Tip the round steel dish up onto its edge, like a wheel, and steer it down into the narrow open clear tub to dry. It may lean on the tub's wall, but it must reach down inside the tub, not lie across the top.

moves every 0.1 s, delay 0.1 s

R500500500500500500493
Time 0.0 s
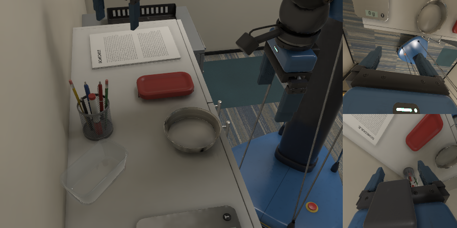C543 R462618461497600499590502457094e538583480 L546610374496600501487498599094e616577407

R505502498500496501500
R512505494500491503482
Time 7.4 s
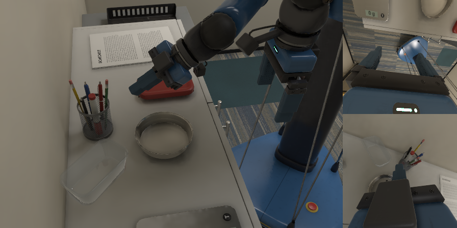C543 R476629404421560486456459580000e562587481 L546610374496600501487498599094e616577407

R501508504497499499538
R503517509494499497500
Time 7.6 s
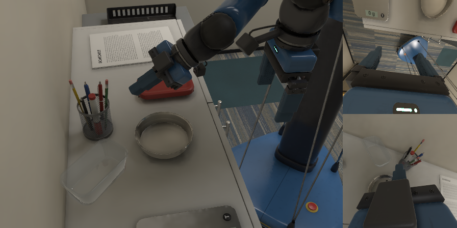C543 R476630404421560485455461580000e562587482 L546610374496600501487498599094e616577407

R505522512490498494500
R505523512486497493500
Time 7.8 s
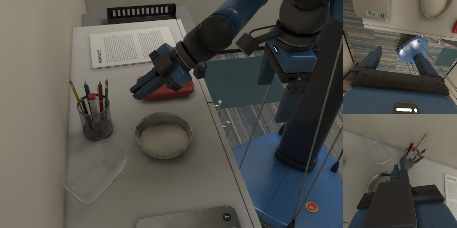C543 R477635407424562480452469582021e564587485 L546610374496600501487498599094e616577407

R505525513485497492500
R506527513485497490500
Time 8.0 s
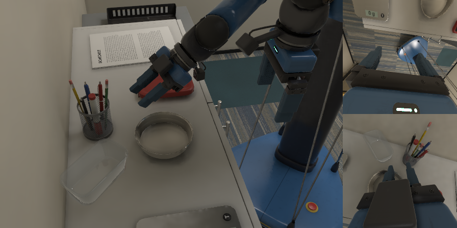C543 R478641410429564471449481584038e567587489 L546610374496600501487498599094e616577407

R506526512485497490500
R506524510486497490500
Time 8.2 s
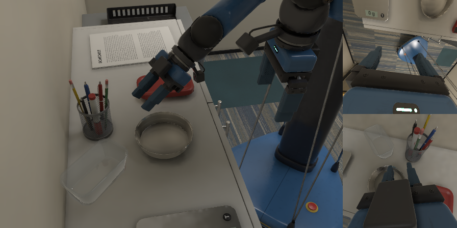C543 R479647412434565462446495584038e569587492 L546610374496600501487498599094e616577407

R505522509487497489500
R504519507487498489500
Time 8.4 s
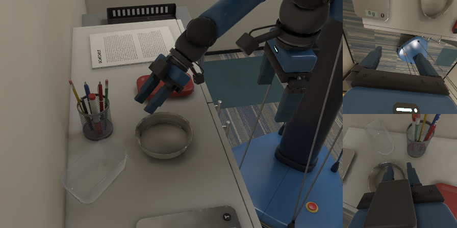C543 R480653415442566452444511582038e571587492 L546610374496600501487498599094e616577407

R504518506488498490500
R503518504491498492500
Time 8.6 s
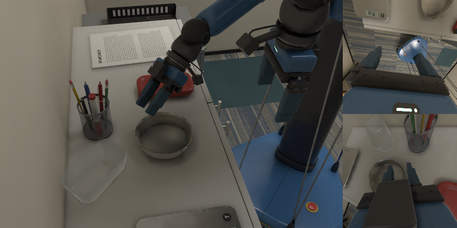C543 R481657416448566445444522580038e571587492 L546610374496600501487498599094e616577407

R501518502495499496500
R500519500498500499488
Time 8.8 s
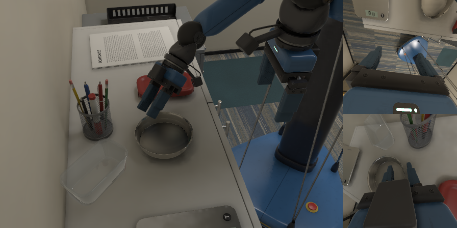C543 R481660416449565443445525579038e570587490 L546610374496600501487498599094e616577407

R500516498
R499511497
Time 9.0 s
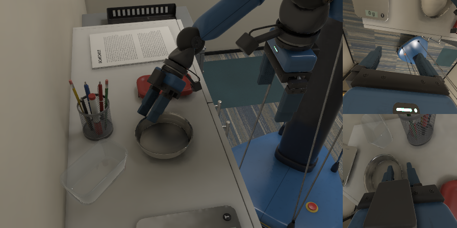C543 R481664416449565443445526579038e568587489 L546610374496600501487498599094e616577407

R499505498
hold
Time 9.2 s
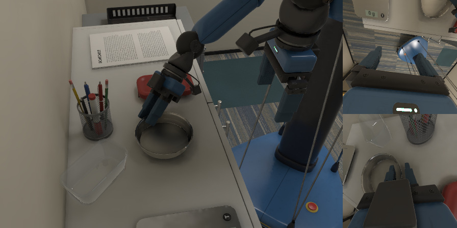C543 R481666415449565443445526579026e567587488 L546610374496600501487498599094e616577407

R501500500
R501500500500500500474
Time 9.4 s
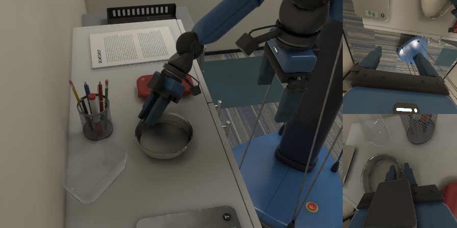C543 R481666415449565443445526579026e567587488 L546610374496600501487498599094e616577407

hold
hold
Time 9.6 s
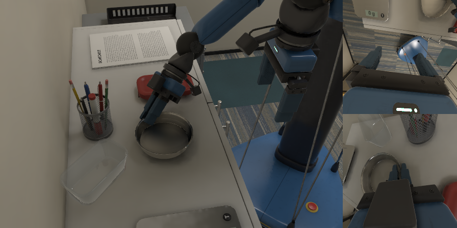C543 R481666415449565443445526579008e567587488 L546610374496600501487498599094e616577407

hold
hold
hold
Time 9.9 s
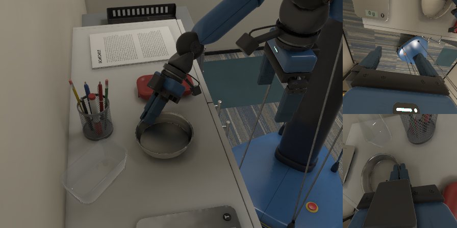C543 R481666415449565443445526579008e567587488 L546610374496600501487498599094e616577407

R499490500501499501500
R497478498502498502500
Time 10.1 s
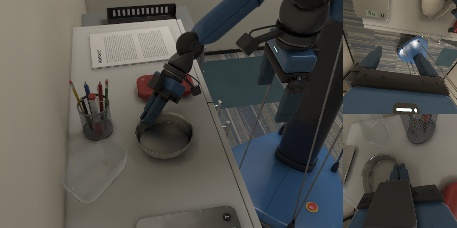C543 R481663415450566444444524579008e568587489 L546610374496600501487498599094e616577407

R492467494506497507500
R487458490509495512500
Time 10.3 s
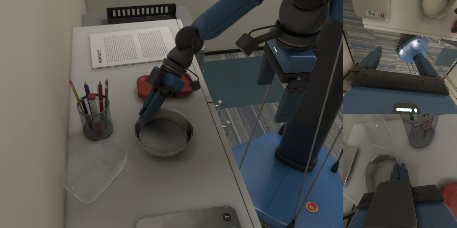C543 R478655414447565446440515579008e569587490 L546610374496600501487498599094e616577407

R483455485513492515500
R480456480516491517500
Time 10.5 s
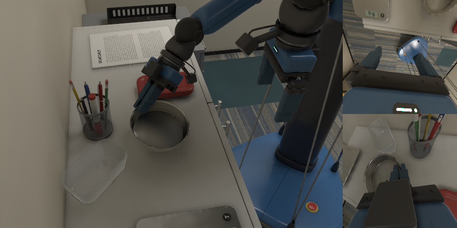C543 R474645410442565450434498575008e568587490 L546610374496600501487498599094e616577407

R477460475517491518500
R475463472517491517500
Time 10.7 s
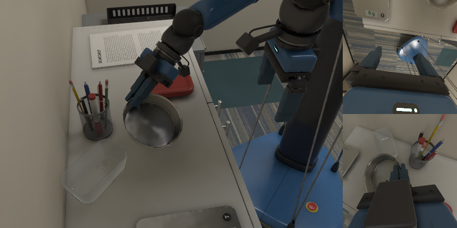C543 R470639406438563454431484571008e565587487 L546610374496600501487498599094e616577407

R474467470518491516500
R474471468519491516500
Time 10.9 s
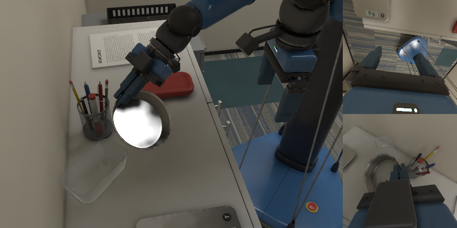C543 R463630398432561460430460559008e559587481 L546610374496600501487498599094e616577407

R475475467520492515500
R476478466521492514500
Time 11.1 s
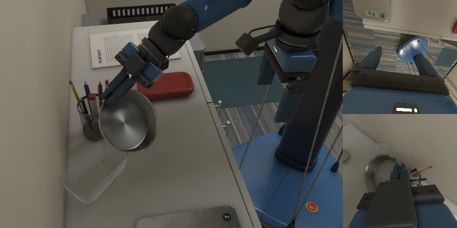C543 R459626392428559464431448551008e553585473 L546610374496600501487498599094e616577407

R477482465521492513500
R479486466521493512500
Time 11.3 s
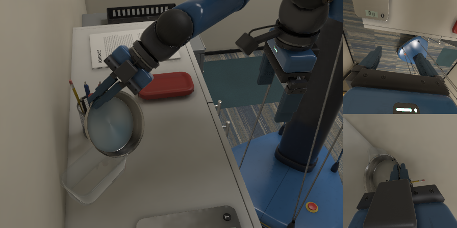C543 R452622382423557471436430533008e548583465 L546610374496600501487498599094e616577407

R482491470520494511500
R486494474517494509500
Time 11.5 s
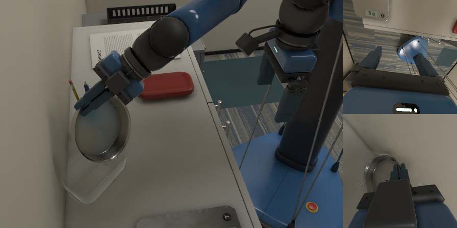C543 R449621377420555475440423522008e543579456 L546610374496600501487498599094e616577407

R488497480513496506500
R490499485509497503500
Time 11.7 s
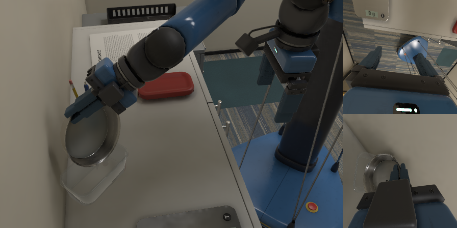C543 R445620372418553478444418510008e539575450 L546610374496600501487498599094e616577407

R495499492
hold
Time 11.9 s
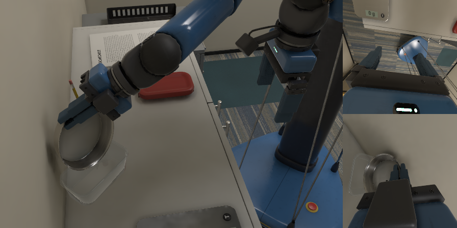C543 R444620370418553479444417508008e537573447 L546610374496600501487498599094e616577407

R501499501500500501500
hold
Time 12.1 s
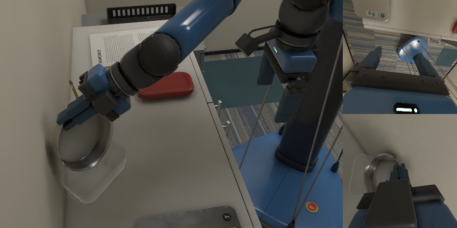C543 R444620370418553478445417508008e538573447 L546610374496600501487498599094e616577407

R501499501
hold
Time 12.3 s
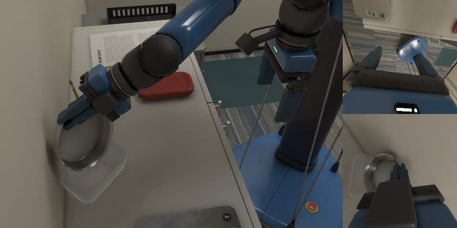C543 R444620370418553478445417508008e538573447 L546610374496600501487498599094e616577407

hold
R501500501497502502500
R502503502493503505500
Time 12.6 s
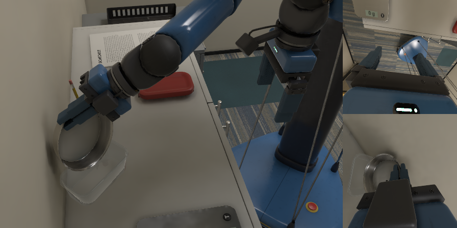C543 R444620370417552478445417509008e538573447 L546610374496600501487498599094e616577407

R503512503491504506500
R503519504490504504500
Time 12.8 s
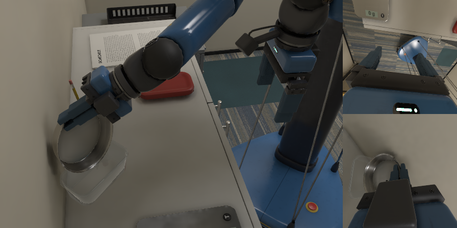C543 R445623371414546477450415518008e539574448 L546610374496600501487498599094e616577407

R502524503491503500500
R500525503494501497500
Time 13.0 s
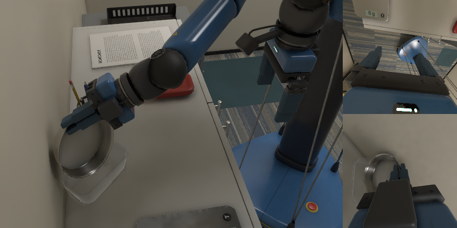C543 R445629372413543476451416525008e538573447 L546610374496600501487498599094e616577407

R499523502496500496500
R499520502497500496500
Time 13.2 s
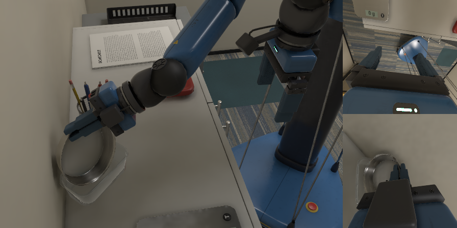C543 R445633372414544475450418527008e536572446 L546610374496600501487498599094e616577407

R499514502498500497500
R500510502499500498500
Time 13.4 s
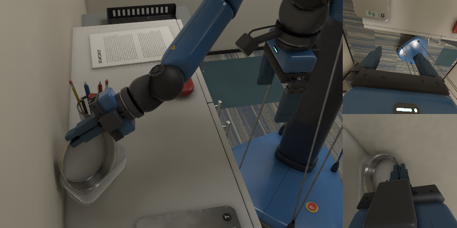C543 R444637372415546474447420529008e535570444 L546610374496600501487498599094e616577407

R500508501499500498500
R500504500
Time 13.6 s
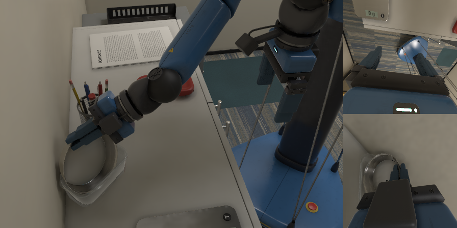C543 R444640373416548473446421530008e533569443 L546610374496600501487498599094e616577407

R500502500
hold
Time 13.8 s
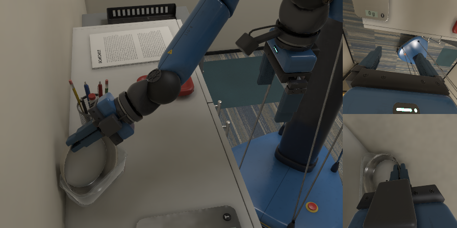C543 R444640373416548473446422530008e533569443 L546610374496600501487498599094e616577407

hold
hold
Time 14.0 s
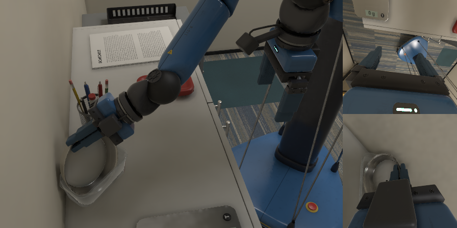C543 R444640373416548473446421530008e533569443 L546610374496600501487498599094e616577407

R500500500
hold
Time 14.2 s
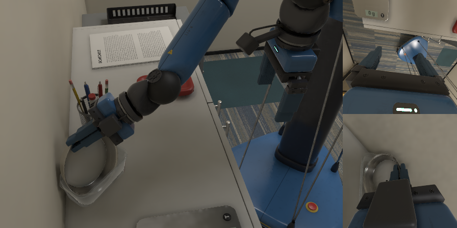C543 R444640373416548473446422530008e533569443 L546610374496600501487498599094e616577407

hold
hold
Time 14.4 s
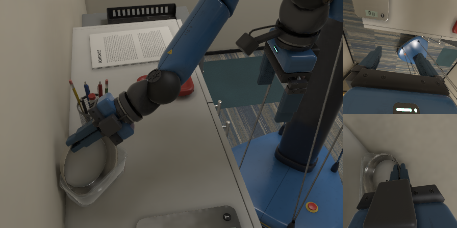C543 R444640373416548473446422530008e533569443 L546610374496600501487498599094e616577407

R500500500500500500515
hold
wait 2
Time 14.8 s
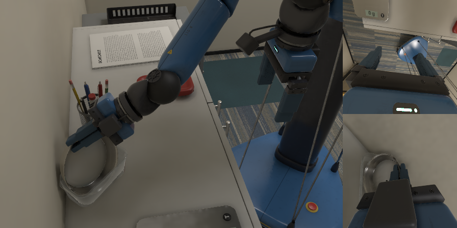C543 R444640373416548473446422530013e533569443 L546610374496600501487498599094e616577407

hold
hold
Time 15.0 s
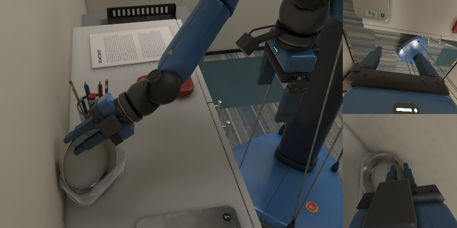C543 R444640373416548473446422530023e533569443 L546610374496600501487498599094e616577407

hold
R507495502
R515490505500501500508
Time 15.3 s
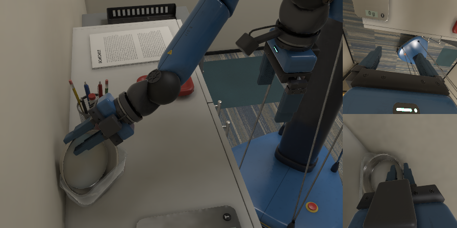C543 R445639373416548473446422530023e535570444 L546610374496600501487498599094e616577407

R523483509
R528475510500500500538
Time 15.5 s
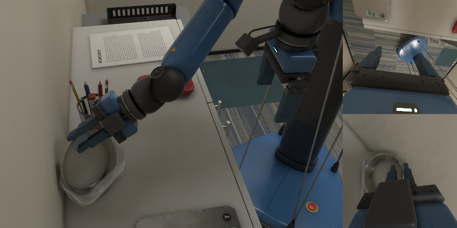C543 R448637374416548474446422530023e540576451 L546610374496600501487498599094e616577407

R530470510
R529465509500500501538
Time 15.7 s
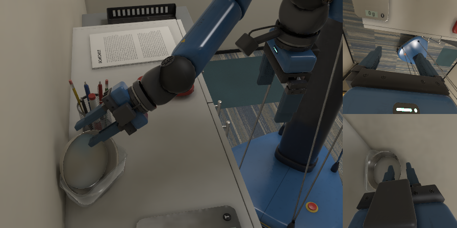C543 R457629377417548474445422530057e547580458 L546610374496600501487498599094e616577407

R524467508
R518472505
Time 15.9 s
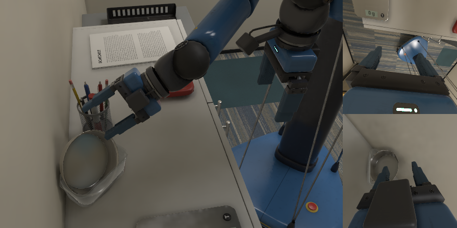C543 R461623378416548474446422530078e551583463 L546610374496600501487498599094e616577407

R510482503500500500500
R503492501
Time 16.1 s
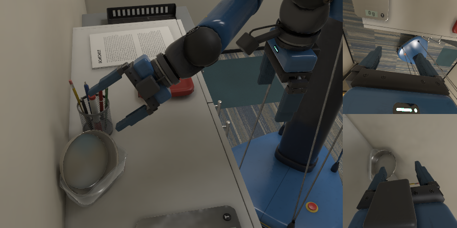C543 R465617379416548474445422530080e553583465 L546610374496600501487498599094e616577407

hold
hold
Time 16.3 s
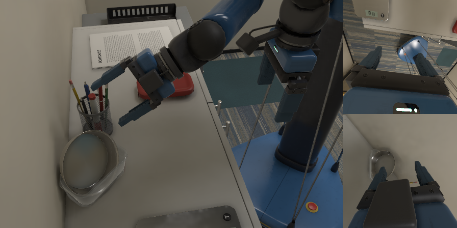C543 R465617379416548474445422530080e553583465 L546610374496600501487498599094e616577407

hold
hold
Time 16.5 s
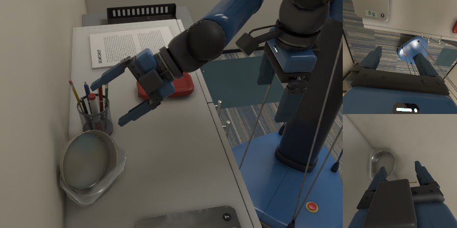C543 R465617379416548474446422530080e553583465 L546610374496600501487498599094e616577407

hold
hold
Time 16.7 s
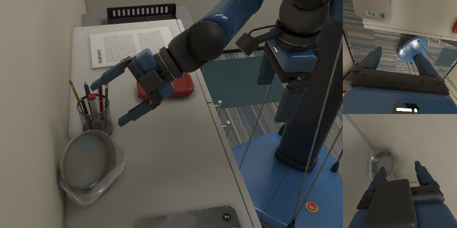C543 R465617379416548474446422530080e553583465 L546610374496600501487498599094e616577407

hold
hold
